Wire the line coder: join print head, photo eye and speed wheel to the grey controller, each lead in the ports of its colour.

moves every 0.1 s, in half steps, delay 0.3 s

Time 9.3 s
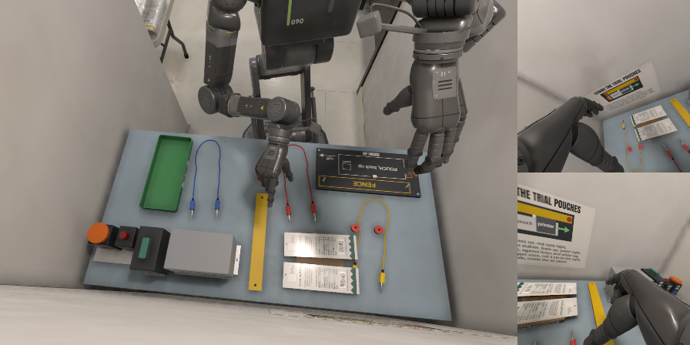C566 R511700329521586453438474426072t515488623i515606624m506544575r490540566l479539560e462703414 L558609319500600500484500599096t515512623i521394624m504394625r487393622l472396602e603606385

R491522533516522487500e518508513
R493518527514520490500e515506510
R495512521510516493500e514504508
R496508517508510496500e508504506
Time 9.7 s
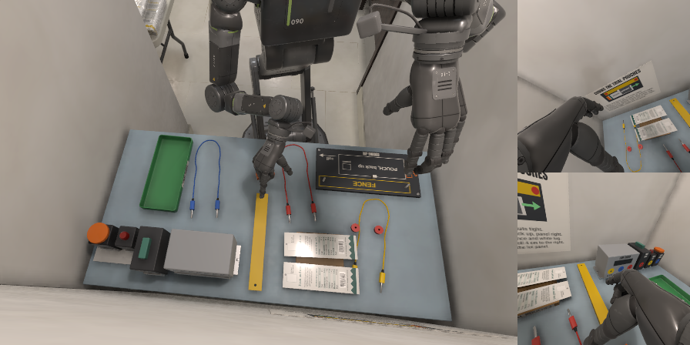C566 R509706337523589461423492437072t515488623i515606624m506544575r490540566l479539560e466706418 L558609319500600500484500599096t515512623i521394624m504394625r487393622l472396602e603606385

R498504513505506496500e505502503
hold
hold
hold
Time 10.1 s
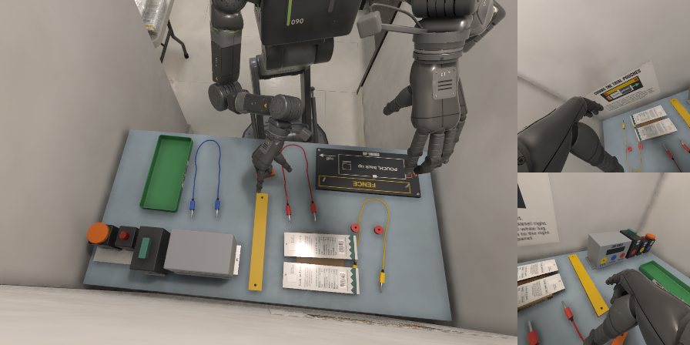C566 R508709341524590465417500444072t515488623i515606624m506544575r490540566l479539560e468706419 L558609319500600500484500599096t515512623i521394624m504394625r487393622l472396602e603606385

hold
hold
R500496503
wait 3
B501499496
B505494485
B510488468
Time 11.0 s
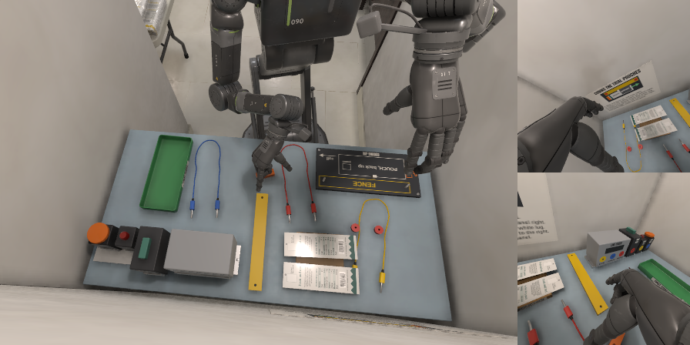C566 R508709341524590465417500444072t515488623i515606624m506544575r490540566l479539560e468706419 L558609319500600500484500599096t515512623i521394624m504394625r487393622l472396602e603606385

B514482453
B517477442
B519474435
B519474433
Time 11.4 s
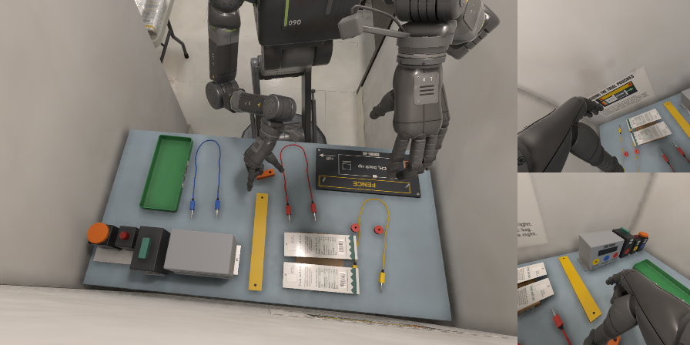C566 R495708340521590463413500451072t515488623i515606624m506544575r490540566l479539560e461706420 L543609314500600499493501600096t515512623i521394624m504394625r487393622l472396602e592606375

B518475435
B516477442
B514481452
B510488467
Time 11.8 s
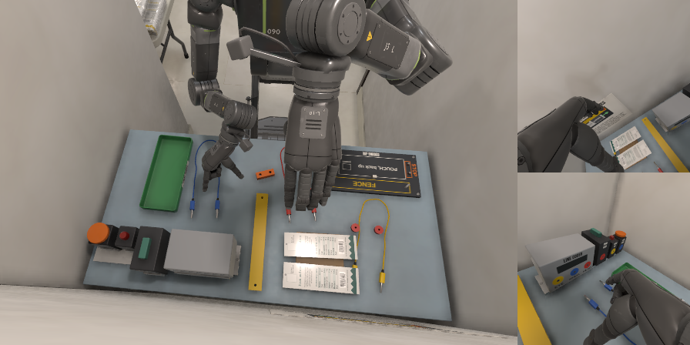C566 R461709339513590460405500469072t515488623i515606624m506544575r490540566l479539560e445706426 L502609304500600500512500599096t515512623i521394624m504394625r487393622l472396602e565606355

B505494482
hold
hold
hold
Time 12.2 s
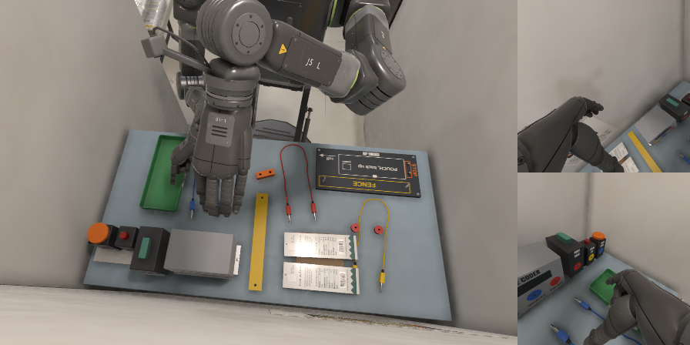C566 R442709343509590458402501480072t515488623i515606624m506544575r490540566l479539560e437706430 L480609303501600500523500597096t515512623i521394624m504394625r487393622l472396602e548606347

hold
hold
hold
hold
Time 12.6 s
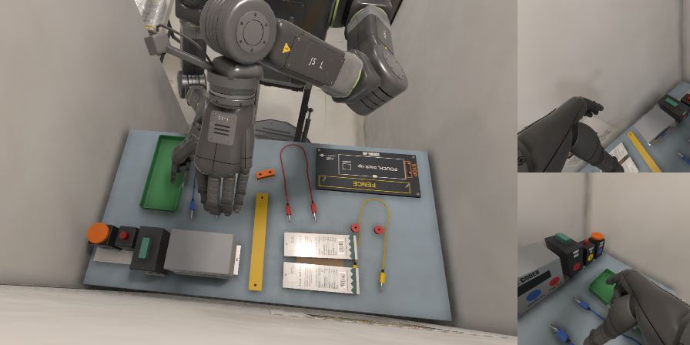C566 R444708343509590458402500480072t515488623i515606624m506544575r490540566l479539560e437706430 L482609303500600500523500597096t515512623i521394624m504394625r487393622l472396602e548606347

hold
R502500501
R499512494502504501500t500506501i500495501
R495530489503508500500t500511501i500489501
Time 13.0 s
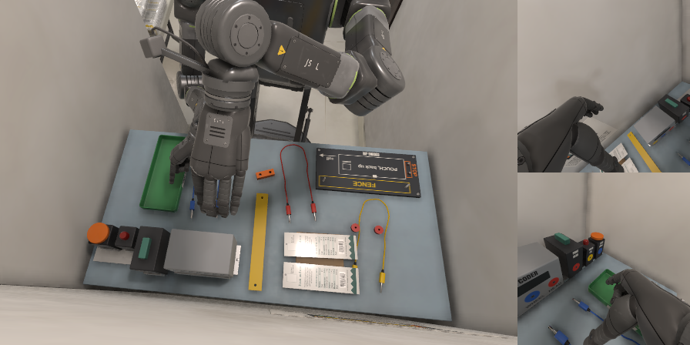C566 R443709343509590458402500480072t515488623i515606624m506544575r490540566l479539560e437706430 L481609303500600500523500597096t515512623i521394624m504394625r487393622l472396602e548606347

R492552480504512501500t500512501i500488501
R491570474509516501500t500511499i500487495
R491578474509518501500t500511493i500487487e519500484
R492576477507518500500t500512485i500487483e517498483
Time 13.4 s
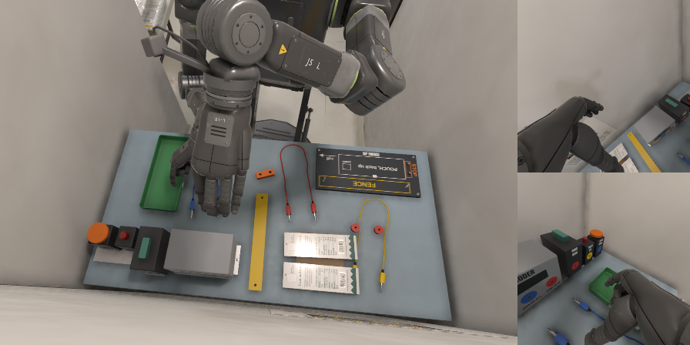C566 R442715340506591460401500485056t515498624i516595625m506544575r490540566l479539560e439707430 L481609303500600500523500597096t515512623i521394624m504394625r487393622l472396602e548606347

R493562485506514502500t501511484i501490488
R496540492503510502500t501509489i501490495
R500520497t501512495i501490499
Rt501510498i501495499
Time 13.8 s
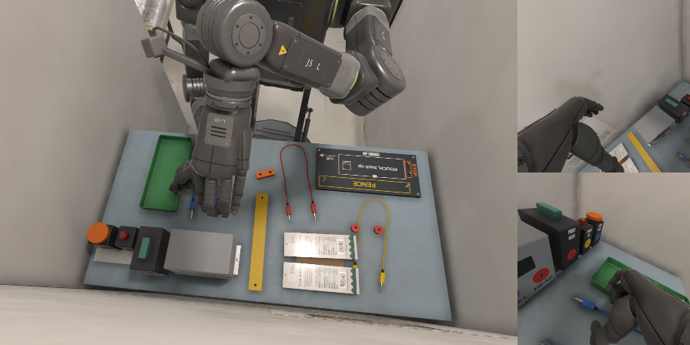C566 R440732335501594465400500498032t516513611i516577609m506544575r490540566l479539560e443706426 L481609303500600500523500597096t515512623i521394624m504394625r487393622l472396602e548606347

Rt500504499i500496500
Ri500498500
Ri500498500
Rt500502500
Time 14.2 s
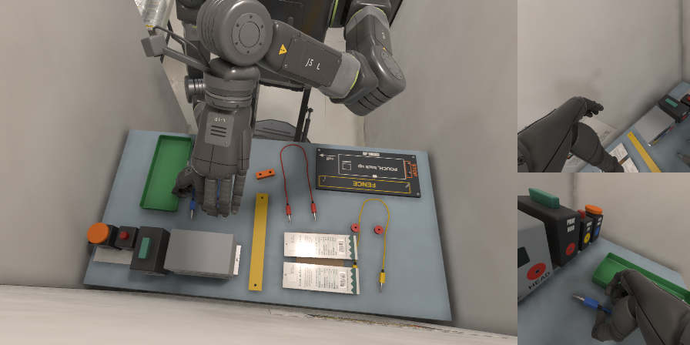C566 R440735335500594466400500500016t517525606i517569607m506544575r490540566l479539560e444706426 L481609303500600500523500597096t515512623i521394624m504394625r487393622l472396602e548606347

hold
R501502498t500501500i500498500
R504512491500500507500t500499500i500499500
R507522483501498513500t500499500i500501500
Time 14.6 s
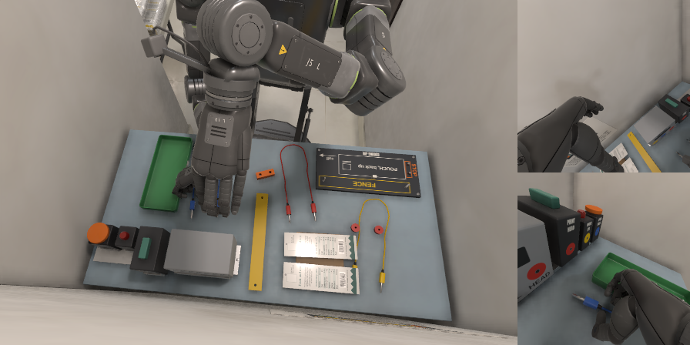C566 R440735335500594466400500500015t517525606i517567608m506544574r490540566l479539560e444706426 L481609303500600500523500597096t515512623i521394624m504394625r487393622l472396602e548606347

R507524483501498513500i500503500
R506520487499500512500t501504500i501496500
R503514495t501505500
R501510498i500495500 L500498503
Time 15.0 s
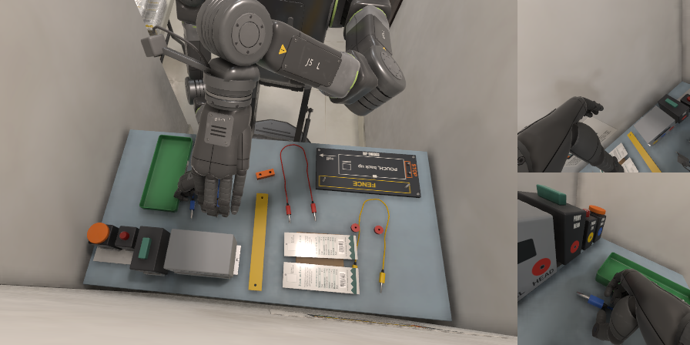C566 R440739331494594466400493499016t517525606i517568608m506544574r490540566l479539560e446706423 L481609303500600500523500597096t515512623i521394624m504394625r487393622l472396602e548606347

Rt500503500i500495500
Ri500495500
Rt500502500i501495500
Rt500503500i501495500
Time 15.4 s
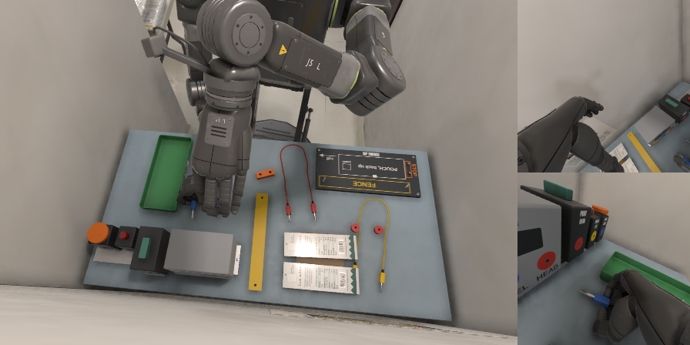C566 R441741330491593466401490499008t518530606i518562608m506544574r490540566l479539560e447706423 L481609303500600500523500597096t515512623i521394624m504394625r487393622l472396602e548606347

R500498503i500499500
Rt500502499i500497498m500500499r500500499l500500499
Rt501505497i501494496m500500497r500500497l500500497
Rt501506497i502492496l501500497
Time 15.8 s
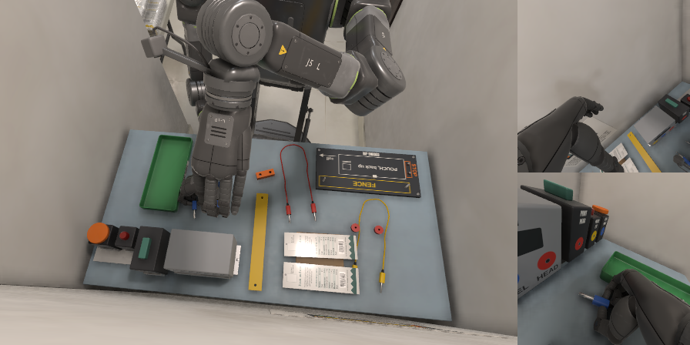C566 R441741330491593466400490499004t517532607i519558609m506544574r490540566l479539560e447706423 L481609303500600500523500597096t515512623i521394624m504394625r487393622l472396602e548606347

R502492501t500502499i501496498m500500497r500500497
R499476502m500500497r500500497l501501498
R493458500m500500497l501500498
R478446499m500500497r500500497l500500498
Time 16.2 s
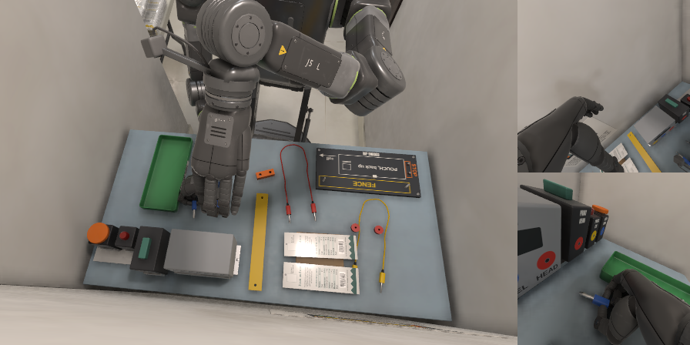C566 R441741331491594466400490499003t518533606i519558608m506544571r490540563l479539557e447706423 L481609303500600500523500597096t515512623i521394624m504394625r487393622l472396602e548606347

R460442498500502500500m500500497r500500497l500500498e469492488
R438446498500504497500e460488487
R420456495499506494500m500500497r500501498l500501498e459486488
R411474493499508494500e459488493
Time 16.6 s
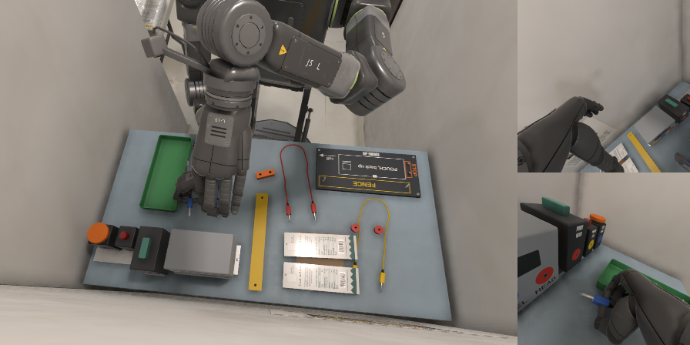C566 R436731330491593466400490500003t518533606i519558608m506544567r490540560l479540554e443705421 L481609303500600500523500597096t515512623i521394624m504394625r487393622l472396602e548606347

R404488493499510494500e457488494
R400498495499510494500m500501498r500501499l500501499e459486495
R397502493499510494500e459482493
R397504493501510496500r500501499e460482491
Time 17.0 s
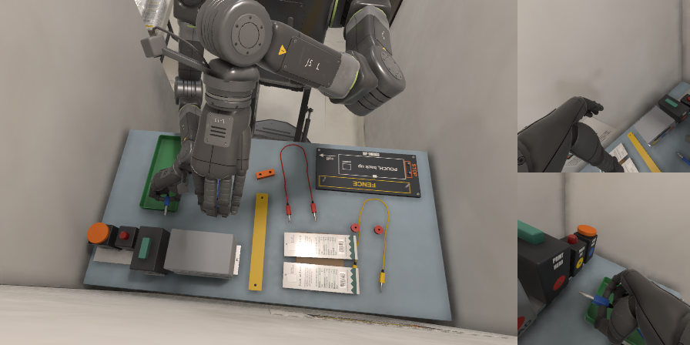C566 R417725329493594466400494506003t518533606i519558608m506544565r490541558l478541553e434702420 L481609303500600500523500597096t515512623i521394624m504394625r487393622l472396602e548606347

R400508493501508496500t500503498i501495497r500501499l500500499e462480488
R410512488498506496500t500504498i501494497e466480486
R424514485500506497500t500505497i501493496r499501499
R450510481i501492496
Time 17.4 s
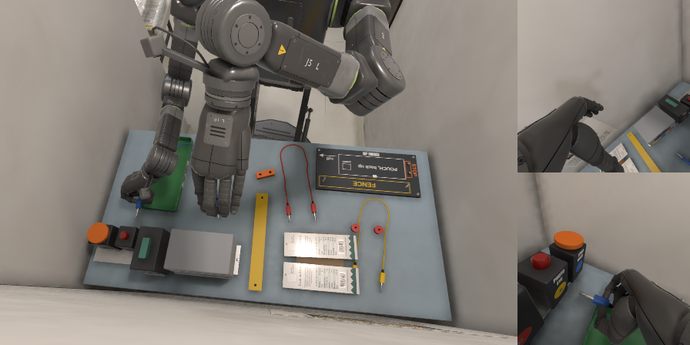C566 R395727327495594467401499512003t518533606i519558608m506545563r490542557l478542552e426698418 L481609303500600500523500597096t515512623i521394624m504394625r487393622l472396602e548606347

R476504483t500506496i501491495
R491500491i502491495r500501499
Rt500503498i501494497
R503496502499500502500t500500499i501496498
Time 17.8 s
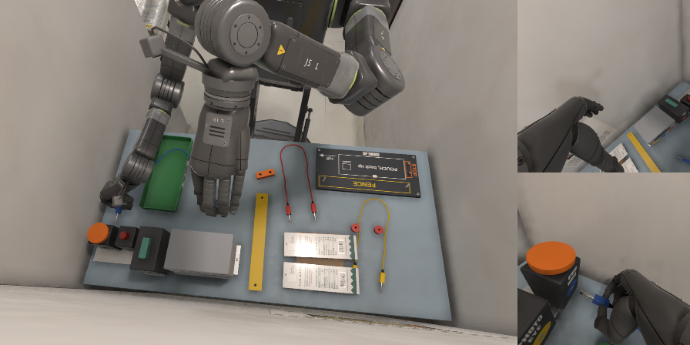C566 R383730323495594467401500515003t518533606i518558608m506545563r490542556l478542551e422694414 L481609303500600500523500597096t515512623i521394624m504394625r487393622l472396602e548606347

R503498502
R503498500
R503498492500498500500
R502496487500496500500
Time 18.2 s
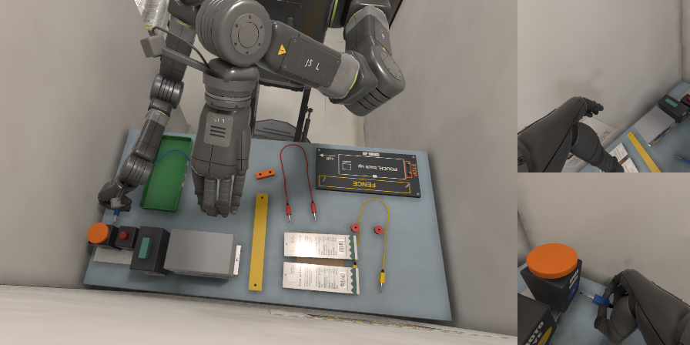C566 R382730323495594466401500515004t518533606i518558608m506545563r490543556l478542551e422694414 L481609303500600500523500597096t515512623i521394624m504394625r487393622l472396602e548606347

R499496487
R500496490
R501496491
R502498494
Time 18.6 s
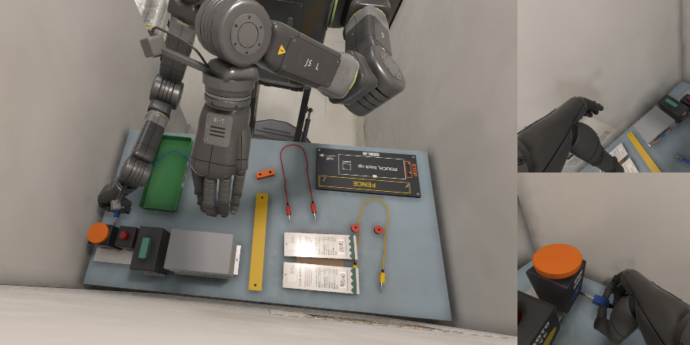C566 R382730321495594466401500513004t518533606i519558608m506545563r490543556l478542551e422693412 L481609303500600500523500597096t515512623i521394624m504394625r487393622l472396602e548606347

hold
hold
R502494494500502500500
R500494486500506500500t500505498i501493496m500500501r500499501l501500501
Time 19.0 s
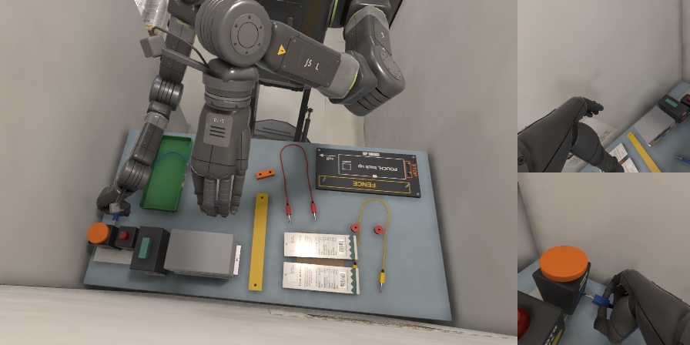C566 R382730319495594466401500513004t518533606i519558608m506545563r490543556l478542551e422693410 L481609303500600500523500597096t515512623i521394624m504394625r487393622l472396602e548606347

R501496481t500509496i502489494
R502496484t500510495i502489493
R502494480t502512493i503486491m500500499r500501500
R502496477t503514492i504483489r500501499l500500499
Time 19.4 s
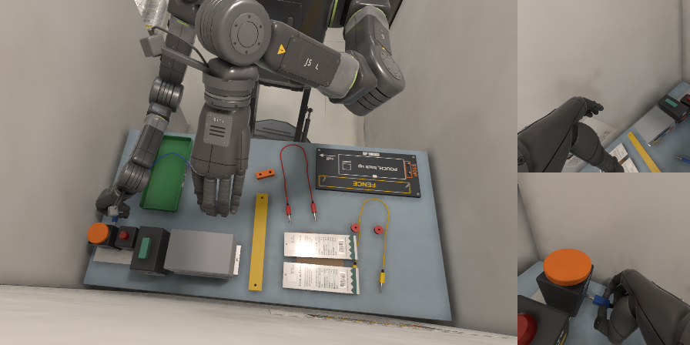C566 R382730317495594467401500516003t517533606i518558608m506545564r490542557l478541551e423691407 L481609303500600500523500597096t515512623i521394624m504394625r487393622l472396602e548606347

R502496480t503517490i504481487
R503494475t504519489i505479485
R503494475t505520488i505477483
R503494475t506522486
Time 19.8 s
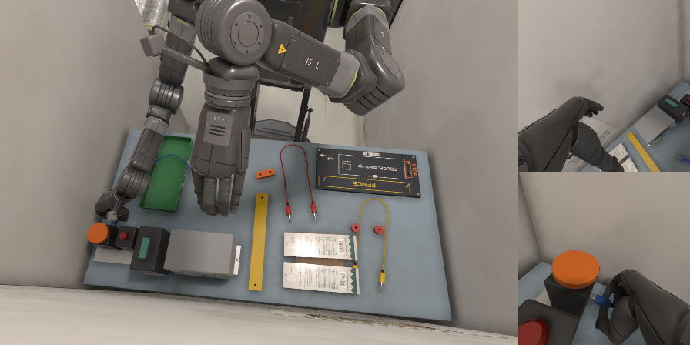C566 R381730314495594467401500516002t515535605i518558608m506545563r490543556l478542551e424689404 L481609303500600500523500597096t515512623i521394624m504394625r487393622l472396602e548606347

R505494476
Ri505477482
R504494491
hold
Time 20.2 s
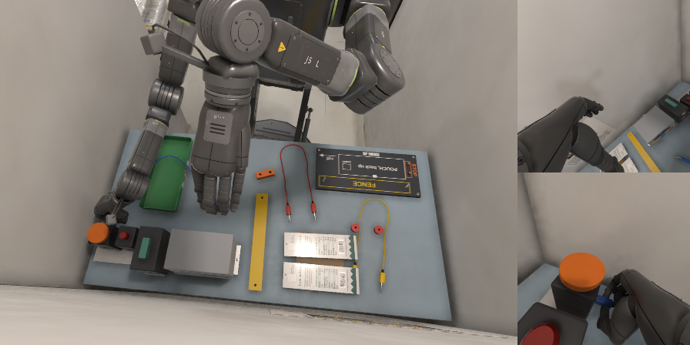C566 R381730312494594467401500516001t515535605i518559608m506545563r490543556l478541551e424687401 L481609303500600500523500597096t515512623i521394624m504394625r487393622l472396602e548606347

Rt504516490i504481487
R502494497t501506497i501493496
R504496501t500499500i500500501
R502498504t500498500i500501500
R501500506t500497501i500501500
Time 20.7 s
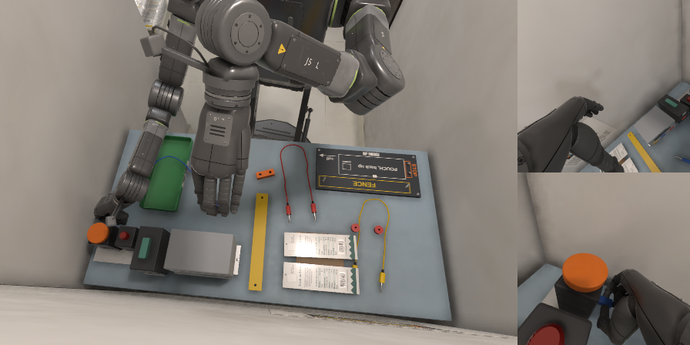C566 R381730311494594467401500516001t515536605i518559608m506545563r490543556l478541551e424687401 L481609303500600500523500597096t515512623i521394624m504394625r487393622l472396602e548606347

Rt500497499i500501499
R504494505t500494501i499506499m500500502r500499501l500499501
R505480503t501493501i499507500m500499506r500500503
R508466503t502496501r500499504l500499504
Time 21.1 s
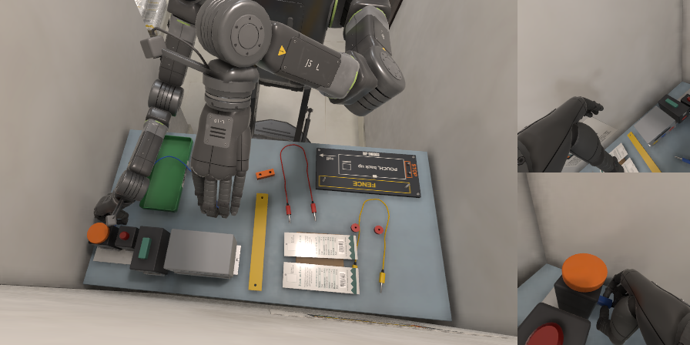C566 R381730312495594466401500516005t514533605i518561608m506545563r490543556l478541551e424688402 L481609303500600500523500597096t515512623i521394624m504394625r487393622l472396602e548606347

R523466506500498500500i500502500m500500506r500497504
R541472512500496500500t502500500m500500506r500498506l501499506
R568484519500494500500i500499500
R589492524500492500500l501499504e522530528
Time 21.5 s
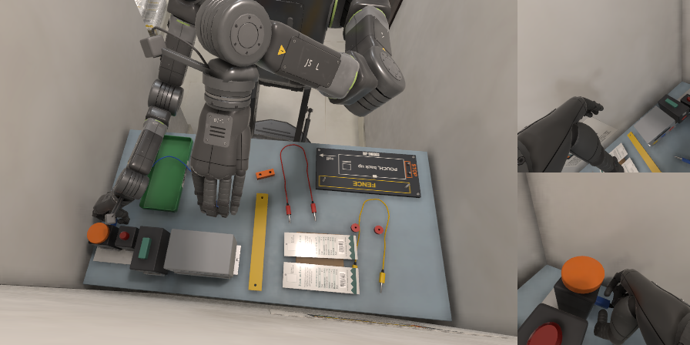C566 R382726312495594466401500516014t516526606i517568608m506544568r490542559l478540553e424689403 L481609303500600500523500597096t515512623i521394624m504394625r487393622l472396602e548606347

R602498526497490500500m500500501r500500502e527532531
R602498526497488500500e518526530
R604500527500488500500e511518525
R604500530500488500500e517518524
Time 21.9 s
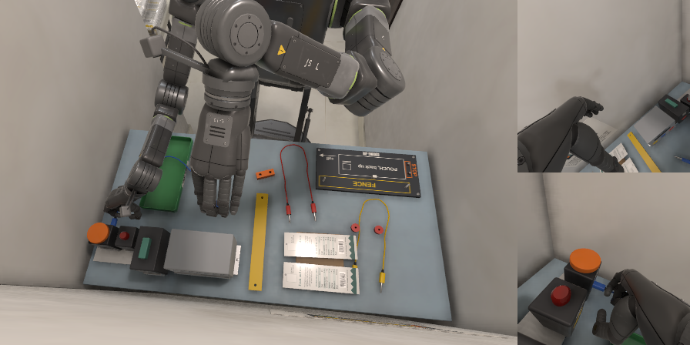C566 R398723316496594466401500511014t517526606i517567608m506544574r490540565l479539559e429695409 L481609303500600500523500597096t515512623i521394624m504394625r487393622l472396602e548606347

R604500527498486499500e528522523
R602502526498486499500e535522520
R604502527498486499500e536520518
R604502527498484499500e536516518
